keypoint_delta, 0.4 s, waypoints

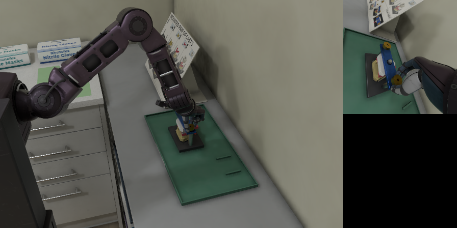R 45 797 1067, 1 100 0, 50 0 87, 25, tips 13 20 105, 20 58 105, 5 58 105, -8 33 55, -18 33 50. Base. Camera 903, -2 57 82, 100 3 0

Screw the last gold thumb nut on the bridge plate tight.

R500501502507499514488500486t500513496i499496499m500496499r500500499l500500499 B500500500
